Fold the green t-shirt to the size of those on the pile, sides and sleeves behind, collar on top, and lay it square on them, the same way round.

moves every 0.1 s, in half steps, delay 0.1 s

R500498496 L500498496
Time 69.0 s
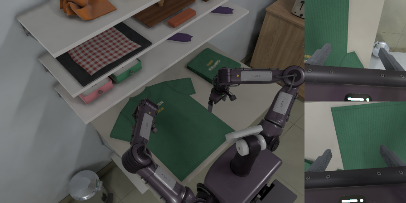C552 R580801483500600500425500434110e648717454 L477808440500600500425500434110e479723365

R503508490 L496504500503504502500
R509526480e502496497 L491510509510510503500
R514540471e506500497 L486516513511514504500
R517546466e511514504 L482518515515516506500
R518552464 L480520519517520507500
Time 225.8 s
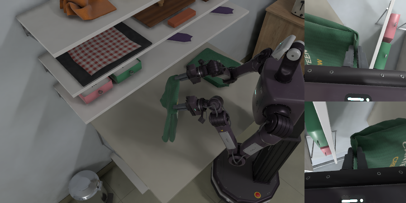C552 R523772512408539504539592496007e612817556 L518772462410538520462408504007e602827421

R514470503499506502500 L503470502497504501500
R512472502499504502500 L503472504
R512474502499504502500 L501476503499502502500
R511478501499504502500 L502476501
R509480500499504502500 L503480502499502502500
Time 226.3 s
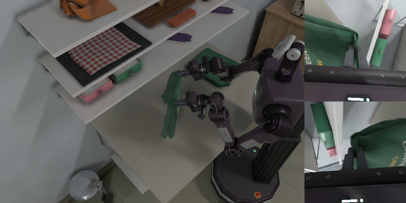C552 R526765512408538508538592494007e608813556 L518765463410538522462408506007e598825431

R509484500e489488503 L503484502
R506490501 L502490501
hold
L503498499
hold
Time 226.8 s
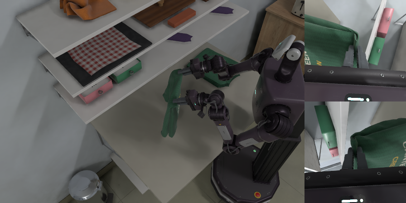C552 R526763513408538509537592493007e606812557 L518763463410538523463407506007e597824433

hold
hold
hold
L504498497
hold
hold
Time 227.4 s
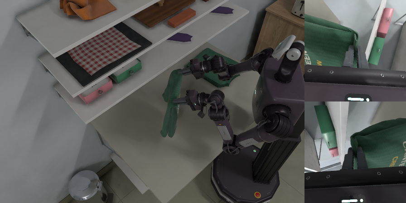C552 R526763513408538509537592493007e606812557 L518763463410538523463407506007e597824433

hold
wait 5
B498499498
B492495492
L506496501 B484489484
B476484476
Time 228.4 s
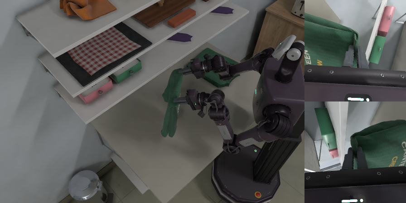C552 R530764517408538511538592493007e612812560 L520764467411538525463408507007e600824437

B468480468
B462476462
B456472456
B451469451
B447467447
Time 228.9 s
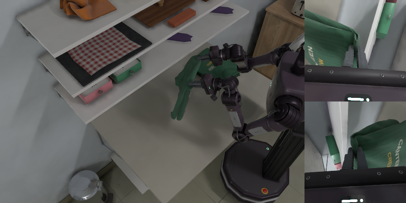C552 R564763547411538525536592487007e651812576 L547763499416538538464407513007e620824456

B444466445
B443466444
B444466444
B445467446
B448468449
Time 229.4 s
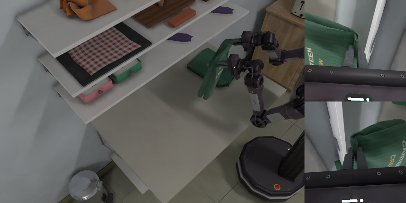C552 R617763578418538544532593479007e708812588 L591763536426538555468407520007e652824477

R498498495500502500500 B453471452
B458474457
B463477463
B470481471
B478486478
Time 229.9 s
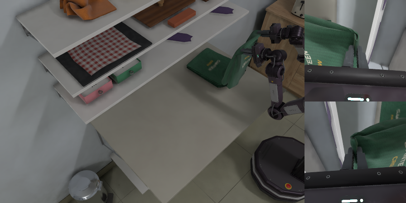C552 R657763592426538556528593475007e744811589 L624763554435538566472407525007e674824487

B487491486
B495496494
hold
hold
hold
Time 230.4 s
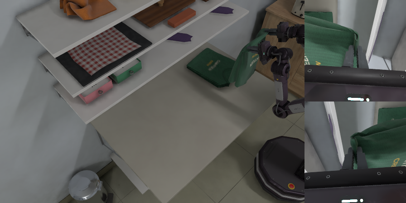C552 R665763595428538558528592474007e757811589 L631763558437538568472407526007e682824490

R509496496 L507494495499502502500
hold
L503498499500500500500
hold
hold
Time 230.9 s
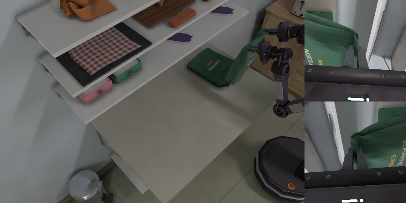C552 R666763595428538558528593474007e757811589 L632763558438538568472407526007e682824490

L502498497
L504498497
hold
hold
hold
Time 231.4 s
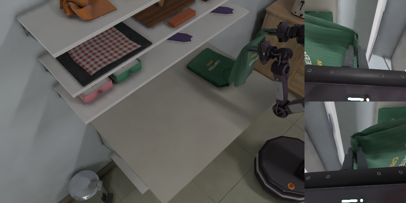C552 R666763595428538558528592474007e757811589 L631763558438538568472407526007e682824490

hold
hold
hold
hold
hold
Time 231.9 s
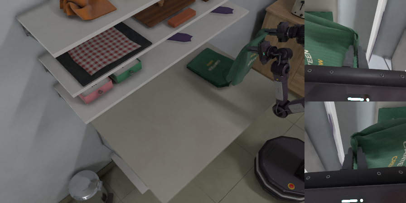C552 R666763595428538558528592474007e757811589 L631763558438538568472407526007e682824490

hold
hold
hold
hold
hold
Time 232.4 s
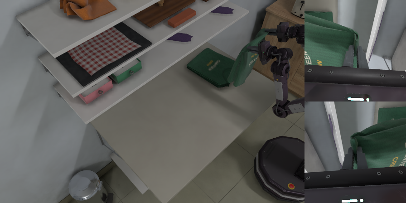C552 R666763595428538558528592474007e757811589 L631763558438538568472407526007e682824490

hold
hold
hold
hold
hold
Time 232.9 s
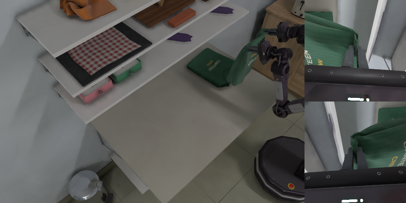C552 R666763595428538558528592474007e757811589 L631763558438538568472407526007e682824490

hold
hold
hold
hold
R507502495 L507502495
R513504493498500499500 L511504492498498499500
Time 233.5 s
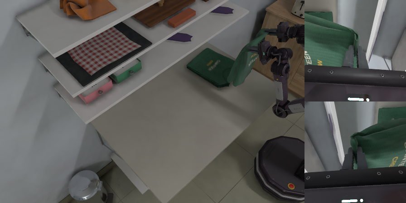C552 R666763595428538558528592474007e757811589 L631763558438538568472407526007e682824490

R516506493 L514506492497498498500
R517506491497500498500 L517508491497500498500
R519508490496502495500 L518510492497500498500
R519512490496502495500 L518510492495500497500
R517514489496502495500 L519512490496498495500
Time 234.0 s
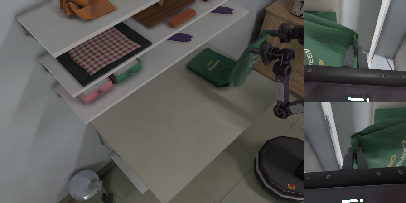C552 R670766593430542558530591472007e759813587 L635766556438541567470409528007e684825489

R519514490496502495500 L519514490496498495500
R521516491496502495500 L519516490493500496500
R522518489496502495500 L520518488493500496500
R522518489494502494500 L521520491494498494500
R521520491495502493500 L521522491494498494500
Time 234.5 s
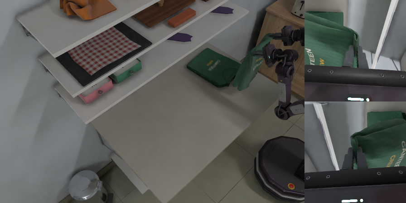C552 R675770591432547557534588468007e761815586 L640770554439547564466412532007e686826488

R518522492495502493500 L519522490492498493500
R518526492493504492500 L519524490491498495500
R520528493493504492500 L520526493491496495500
R521530491493504492500 L518530492490496492500
R517530494493504492500 L516532493490498492500
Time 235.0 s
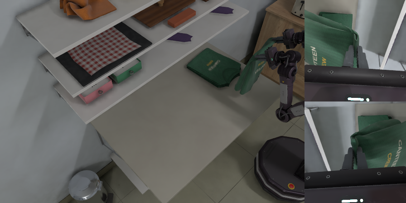C552 R680778589438556556540583462007e764818584 L646778552440555558460417538007e687828484

R512530495495502493500 L512530495491498495500
R504530497495500493500 L505530498493498496500
R499528502496500495500 L499530502496500495500
R494528506496500495500 L493528505496500495500
R490528510496500495500 L488528509496500495500
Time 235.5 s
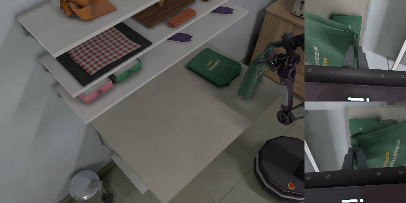C552 R682786588442561554545579458007e767821582 L647786552442561554455421542007e688830480

R486526513 L486526513
R486526513497502498500 L486526513497500498500
R484524512496500495500 L486526513497500498500
R483524514 L485524515497500496500
R486524513497500498500 L486524513497500496500
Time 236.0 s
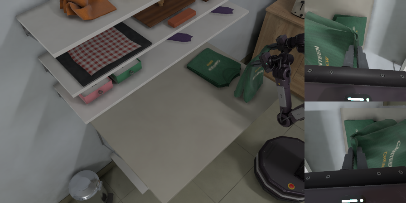C552 R678794592445565552548576455007e768823580 L643794556444565552453424545007e687830478

R489524512 L487522511
R490522510498500499500 L488522509497500498500
R490522510497500496500 L490522510
R490520510 L491520511499500497500
R491520509498500499500 L491522509499500497500
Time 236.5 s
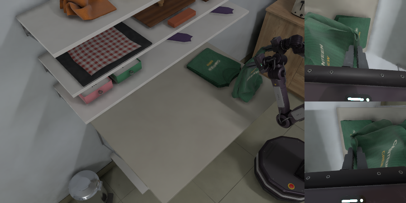C552 R674801596446568550549573453007e769824578 L639801559446568550451426546007e686830476

R491520509498500499500 L491520509498500499500
R492518507 L492518507498500499500
R492516507498500499500 L492514507498500499500
R493514508 L492514507498500499500
R494512506498500499500 L493514505498502499500
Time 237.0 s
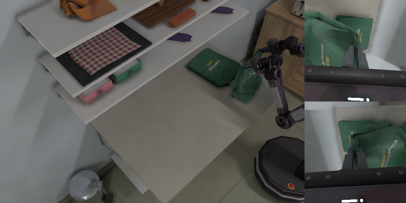C552 R670807599447569549550572453007e770825576 L636807562447569549449428547007e684830474

R494512503499500497500 L494512506
R495510504 L495510504498500499500
R497508505498502499500 L496508503
R499504502 L499504502
R501500498
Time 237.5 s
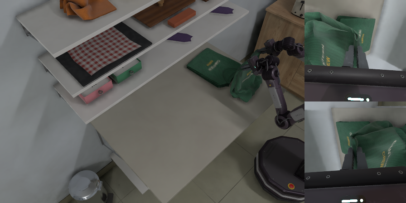C552 R668811601449571549551571451007e769825575 L634811564448571548449429549007e683830474

hold
hold
hold
hold
hold
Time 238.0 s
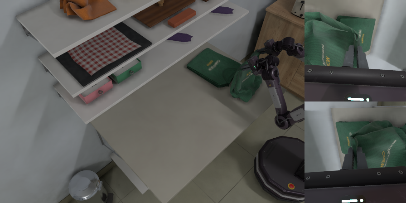C552 R668811601448571549551571451007e769825576 L634810564448571548449429549007e683830474

R503498499
hold
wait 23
B501500500
B503500500
B504500500
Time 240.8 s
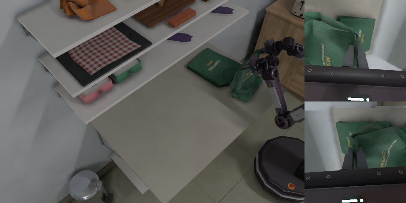C552 R668810601448571549551571451007e769825576 L634810564448570548449429549007e682830474

R500500500 B505500500
B506500500
B506500500
B507500500
B508500500
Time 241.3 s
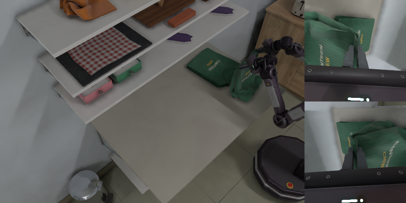C552 R666811603448571549551571451007e767825577 L631811566448571548449429549007e681830476

B510501500
B510501500
B511500500
B512500500
B512500500
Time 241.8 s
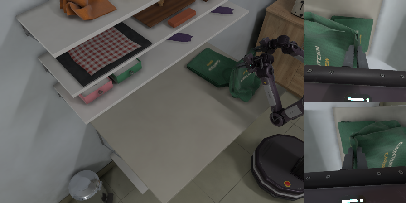C552 R662811607448571549551571451007e762825582 L627811570448571548449429549007e675830480

B513500500
B514500500
B514501500
B514501500
B515500500
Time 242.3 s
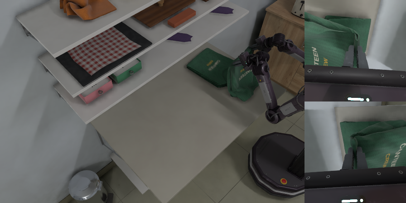C552 R656811612448571549551571451007e756825587 L621811575448571548449429549007e670830485

B516500501
B516500501
B516500500
B517501500
B517501500
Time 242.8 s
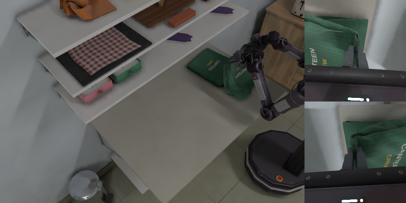C552 R650811617448571548551571451007e751825592 L615811581448571548449429549007e665830490

B517500500
B516500500
B516501500
B517501500
B517500500
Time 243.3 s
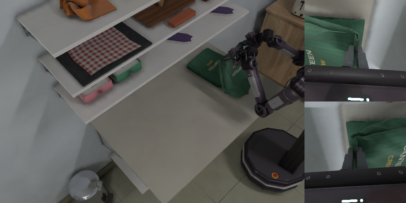C552 R642811624448571548551571451007e742825599 L608810587448571548449429549007e656830498

B516500500
B516500500
B516500500
B515500500
B514501500
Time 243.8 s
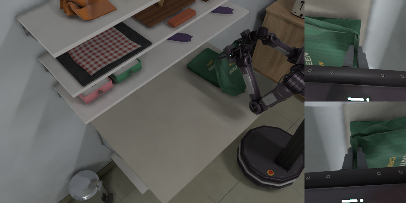C552 R635811630448571548551571451007e736825605 L601810593448571548449429549007e649830504

B514501500
B514500500
B513500500
B512500500
B512500500
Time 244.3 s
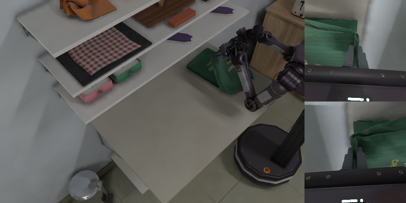C552 R630811635448571548551571451007e731825609 L596811598448571548449429549007e645830508

B511500500
B510501500
B510501500
B509500500
B507500500
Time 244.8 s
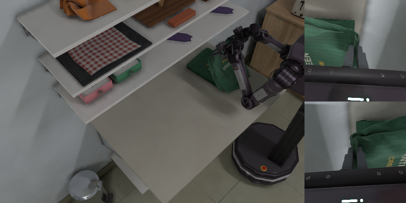C552 R626811639448571548551571451007e727825613 L591810602448571548449429549007e640830512

B506500500
B506500500
B505500501
B503500500
B502500500
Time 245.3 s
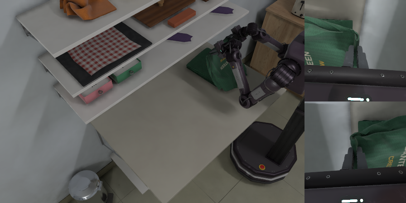C552 R623811641448571548551571451007e724825616 L588810604448571548449429548007e638830514

B502500500
hold
hold
hold
hold
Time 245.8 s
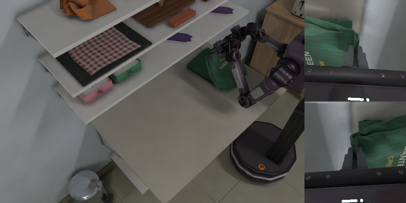C552 R622811642448571548551571451007e723825616 L588810605448571548449429548007e637830514

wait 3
R498502503502500501500 L498502503502500501500
R493506508 L494506506
R491508509503498504500 L491510509503500502500
R490510510503498504500 L490512510503500504500
R489512512503500504500 L489512512503498504500
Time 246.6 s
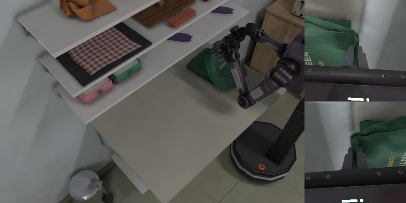C552 R621812644447569549551573453007e724825616 L586812607447569549450428547007e633829512

R487512516503500504500 L488512514503498504500
R486516517503500504500 L487516516503500504500
R484518516503500504500 L485518515503500502500
R484518516 L485518515
R484518516502498501500 L486518517502500501500
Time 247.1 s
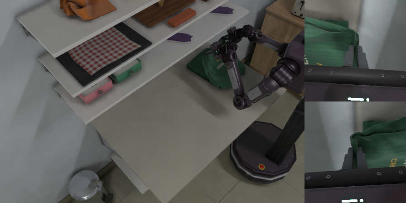C552 R616817648445566551548575455007e725825618 L582817611445566551451425545007e626826508

R483520518 L483520518
R482522520 L483522518
R480522519498500499500 L481524517498500499500
R480524519497500496500 L481524517497500498500
R480524519496500495500 L483524518496500495500
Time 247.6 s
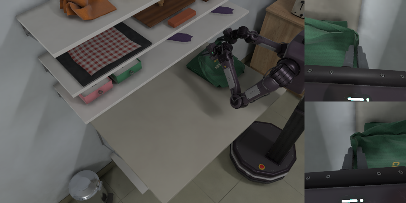C552 R611823653445566550549575455007e723825617 L577823616445567550451425545007e621823508

R480524519494498494500 L483526518494498494500
R481528517494498494500 L481526517494498494500
R481528517494500494500 L481528517495500493500
R481528517492500493500 L481528517495500493500
R481528517493500492500 L481530517493500492500
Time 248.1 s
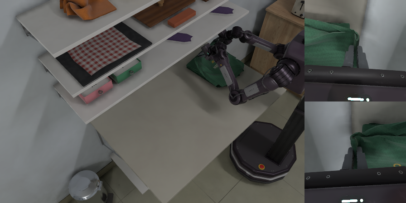C552 R605831659448572546554569452007e716824614 L571831621448572546446431548007e621822514

R483530518491500491500 L482530515491500491500
R483530518490500490500 L484530516490500490500
R485530515490500490500 L485530515490500490500
R486528513490500490500 L485530515490500490500
R488528514491502488500 L486528513490500490500
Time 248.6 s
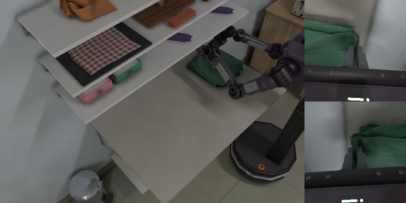C552 R599840664455580539560560447007e706821612 L566840626456580540440440553007e621819524

R489528512491500488500 L487526511490500490500
R490526510491500491500 L490526510491500491500
R491524509492500493500 L492524510493500492500
R492520510493500492500 L492522507493500492500
R493520508493500492500 L492520507493500492500
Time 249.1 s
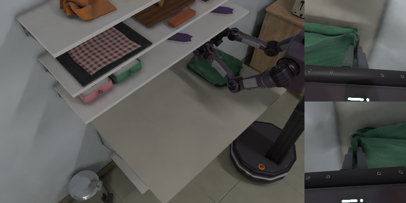C552 R595849668464588532566548441007e696813614 L561849630464588532434452559007e620812534

R494518506492502493500 L493518508493500492500
R495518504492502493500 L494516506492500493500
R495514504495500493500 L495514504494502494500
R498514503497500494500 L496514503496502495500
R500512504496500495500 L497514501496500495500
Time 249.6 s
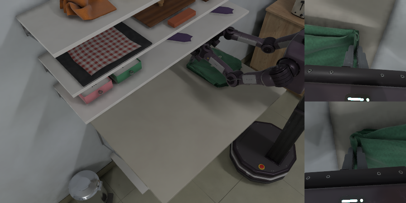C552 R593854670471592527568540439007e691807615 L559854632471592527432460562007e619806539

R501512503496500495500 L500512500496500495500
hold
hold
hold
hold
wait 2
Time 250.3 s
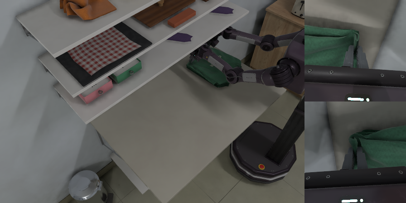C552 R592856670473593525569537438007e688804616 L559856633473593525431463563007e618803542

hold
R503504499498502499510 L502506497498500499511
R503502502 L499504497
R503500502500502500521 L497502496497500501521
R503500504502502501500 L497502498499500502500
R500498504502502501521 L495500502501500503524
R497494505503500504500 L496496503
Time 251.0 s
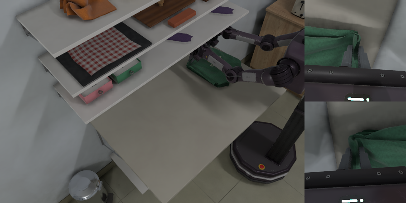C552 R592856671473593525568537437024e688804616 L558856633473593524431464563019e618802543

R498494503503500504500 L497498501501500503500
R497494505503500504500 L495496504504500505500
R491494509506500506500 L492498507506500506500
R487496511508500507500 L488498509506500506500
R489496512507500508500 L487496511507500508500
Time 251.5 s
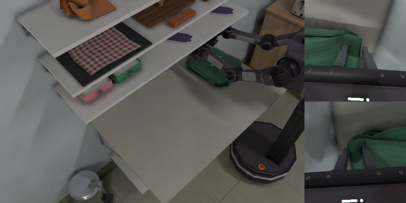C552 R590855673470591528567541438031e688803616 L556855635470591527433460562031e617801543

R489494512507500508500 L487494511509500509500
R490490510509500509500 L489490512509502509500
R491484509509500509500 L490488510509500509500
R494482506507500508500 L494484506507500508500
R501472503506500506500 L498470499508500507500
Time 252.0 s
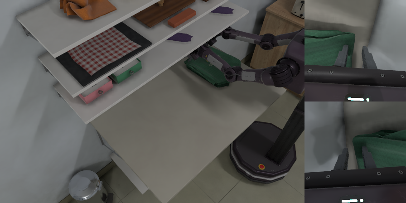C552 R586853677462586535563551441031e688803617 L551853639462586534437450559031e616801542

R510462499504500505500 L502460492506500506500
R514456496504500505500 L507456488
R517458494503500502506 L507458483501500503506
R528468490 L512468475502500501500
R539480487500500500515 L518480464500500500515
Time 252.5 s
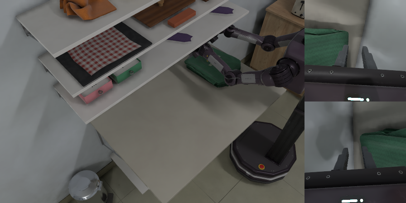C552 R588842676459583538561556443031e694808617 L552843637459583537439445557031e616806536

R552486481 L523486451500500500500
R563486473498500499523 L529486439500500500525
R572490469 L536488431
R576492471498500499511 L536490426499500497512
R573496472 L533494429
